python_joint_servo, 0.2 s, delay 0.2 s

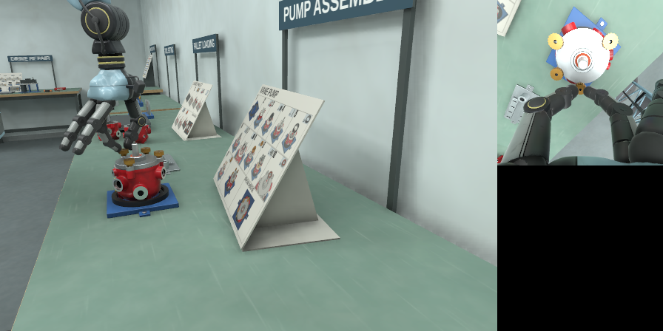R joints -7 14 -26 137 13 31 124, 469 -125 144, 1 0 -100, -90 -44 -1, 8, tips 0 -15 176, 30 126 155, 0 16 178, -30 126 155. Torso joints 528. Base. Camera 378 -1063 338, 40 87 -28, 91 -42 -2
arm.servo_j([-0.117, 0.248, -0.456, 2.383, 0.228, 0.536, 2.160])
arm.gripper.move(0.008)
arm.move_thumb(0.000, -0.015, 0.176)
arm.move_index(0.030, 0.126, 0.155)
arm.move_middle(0.000, 0.016, 0.178)
arm.move_ring(-0.030, 0.126, 0.155)
torso.move(0.528)
base.move(0.000, 0.000, 0.000)

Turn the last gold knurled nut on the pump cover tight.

arm.servo_j([-0.266, 0.276, -0.614, 2.388, 0.308, 0.535, 2.744])
arm.move_thumb(0.000, -0.020, 0.174)
arm.move_index(0.030, 0.126, 0.156)
arm.move_middle(0.000, 0.011, 0.179)
arm.move_ring(-0.030, 0.125, 0.156)
